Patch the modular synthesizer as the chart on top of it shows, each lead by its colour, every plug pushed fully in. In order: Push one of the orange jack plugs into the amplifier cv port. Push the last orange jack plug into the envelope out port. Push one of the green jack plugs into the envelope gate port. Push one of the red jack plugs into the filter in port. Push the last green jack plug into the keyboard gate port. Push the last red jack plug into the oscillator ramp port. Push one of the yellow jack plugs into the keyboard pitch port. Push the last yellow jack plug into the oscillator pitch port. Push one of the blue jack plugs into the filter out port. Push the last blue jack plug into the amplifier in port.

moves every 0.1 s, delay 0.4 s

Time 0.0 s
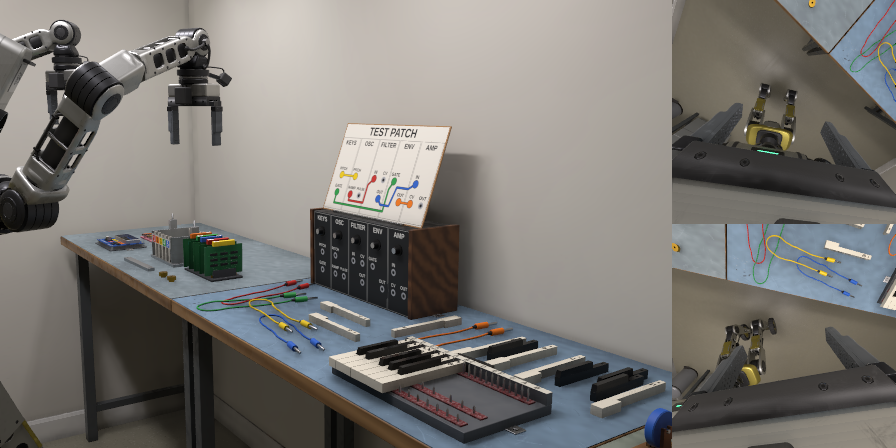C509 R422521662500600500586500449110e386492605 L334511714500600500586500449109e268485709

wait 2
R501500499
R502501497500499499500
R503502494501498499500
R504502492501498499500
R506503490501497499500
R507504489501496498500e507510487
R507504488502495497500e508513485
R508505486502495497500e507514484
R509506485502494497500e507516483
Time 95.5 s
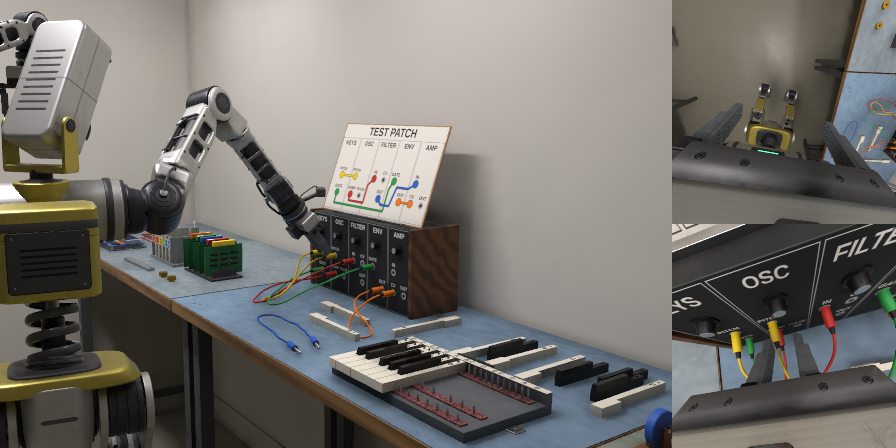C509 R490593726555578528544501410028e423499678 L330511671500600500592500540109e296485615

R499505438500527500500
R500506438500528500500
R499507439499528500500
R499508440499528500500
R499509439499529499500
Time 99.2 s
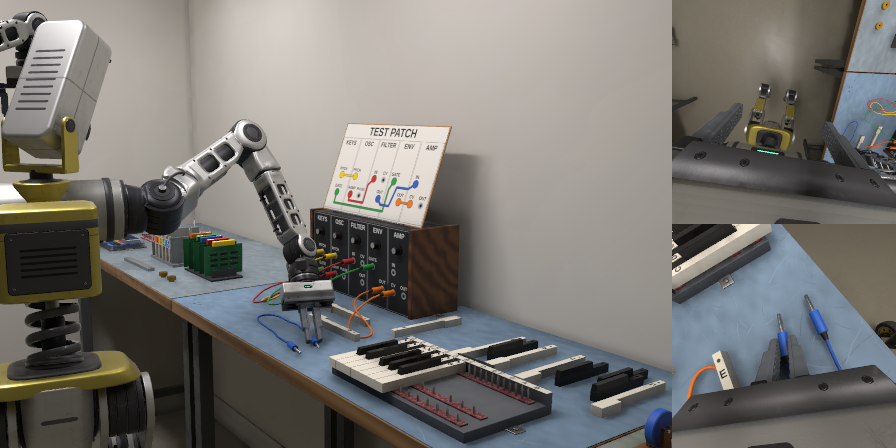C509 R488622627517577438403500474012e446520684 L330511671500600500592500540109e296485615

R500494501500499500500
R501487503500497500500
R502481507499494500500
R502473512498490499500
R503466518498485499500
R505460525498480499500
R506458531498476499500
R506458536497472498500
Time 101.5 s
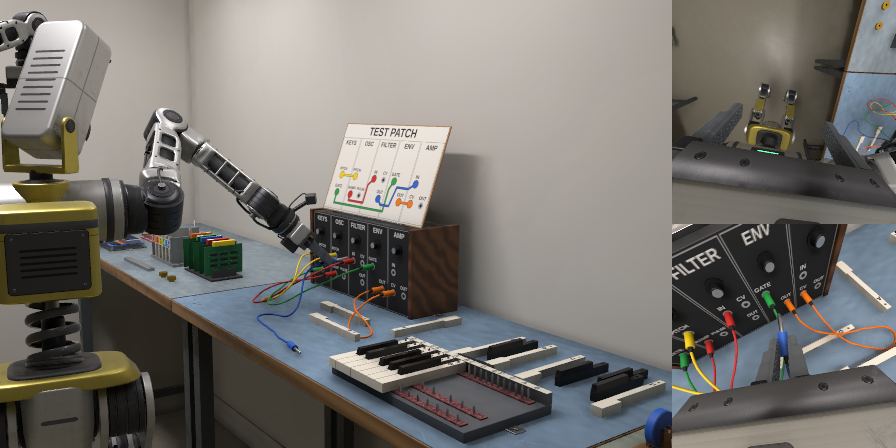C509 R497596696569568527537499407012e403519693 L330511671500600500592500540109e296485615

R507512506498497504500
R504506503498499503500
hold
hold
R500500500
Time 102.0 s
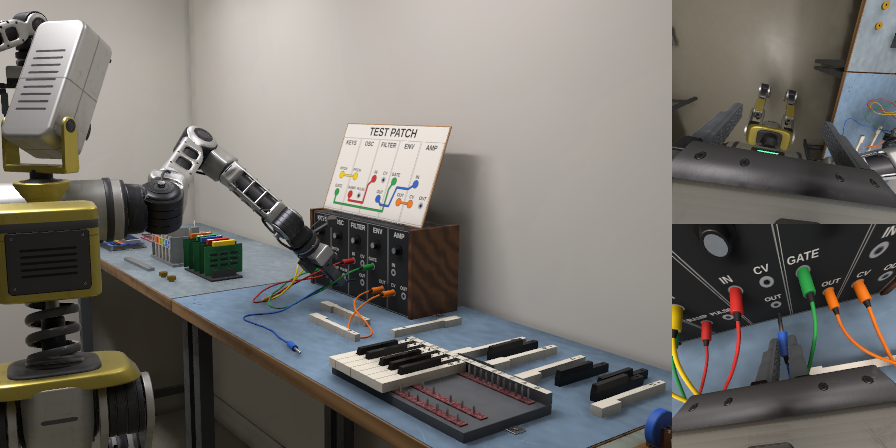C509 R503611706555574537555500417012e417525696 L331511671500600500592500540109e296485615

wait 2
R501500501
R503500502
R506500504499499501500
R508500505
R510500506
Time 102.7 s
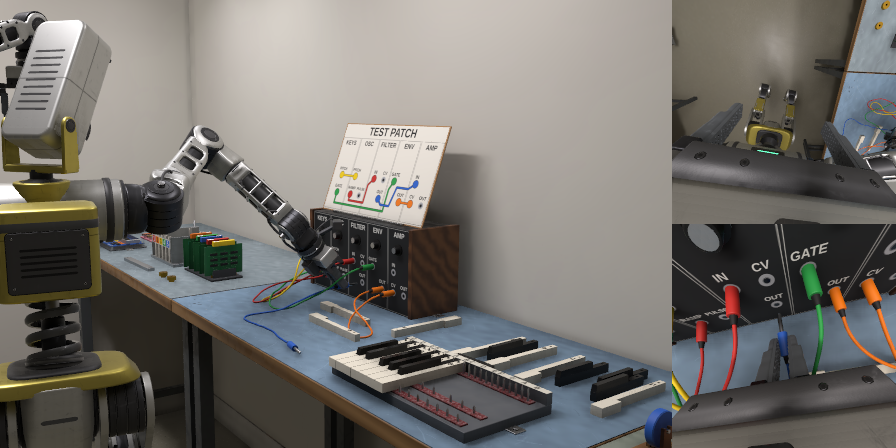C509 R504612706554576536556500417012e419524695 L330511671500600500592500540109e296485615

R510500507
R512500508
R513500510501500499500
R513500511502500499500
R513499512502500499500e511501497
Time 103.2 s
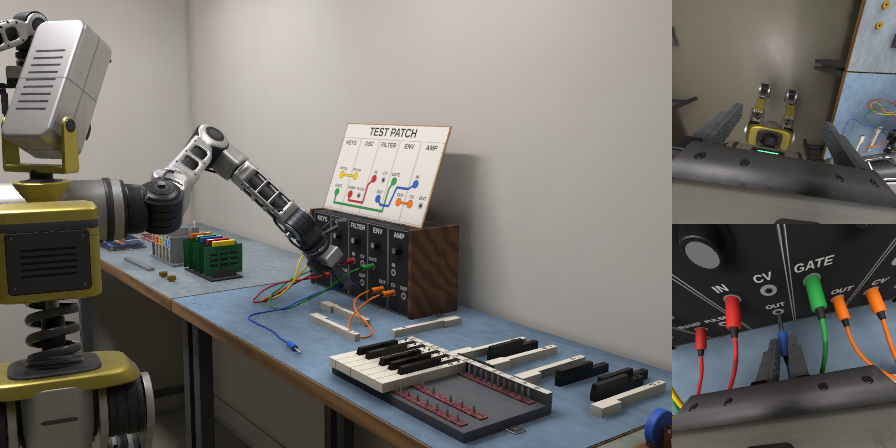C509 R507612709553577536557500418012e423523694 L330511671500600500592500540109e296485615

R513500512e510502498
R510500510e506504500
R508500509502500498500e503504501
Re502504501
hold
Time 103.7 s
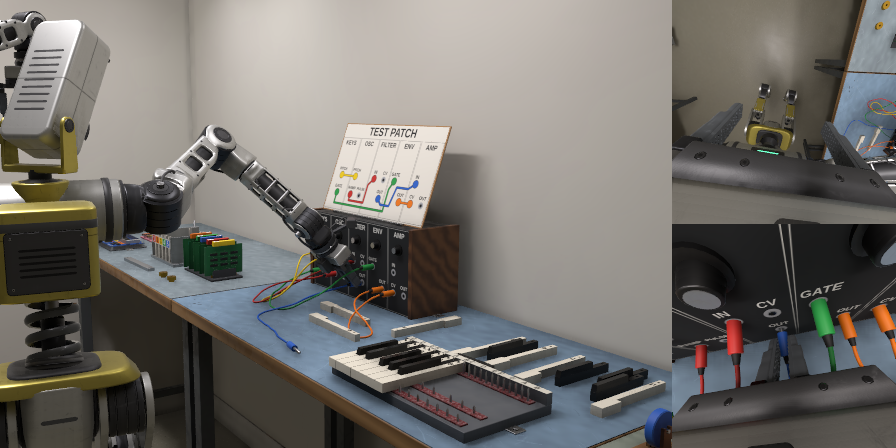C509 R513612713553577536556501417012e429523693 L330511671500600500592500540109e296485615

hold
R506500507502499499500
R504500504501499499500
R502500502500500499500
R500500500499500500500
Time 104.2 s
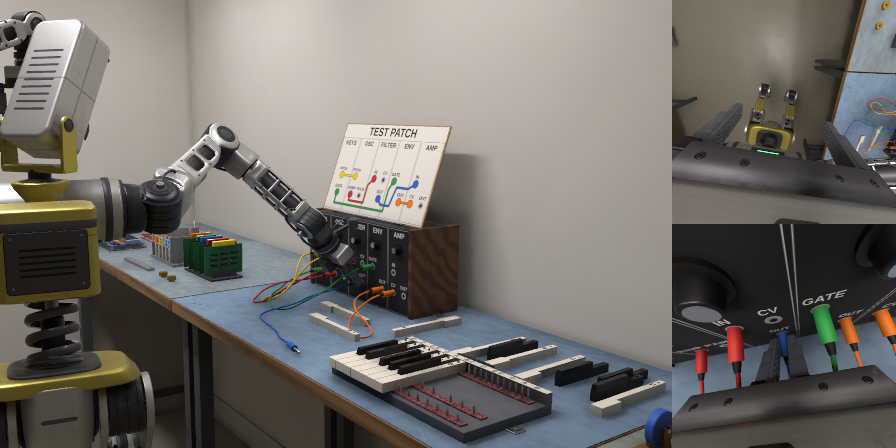C509 R513612713553577536556501417012e429523693 L330511671500600500592500540109e296485615

hold
hold
hold
R500501500500500500515
hold
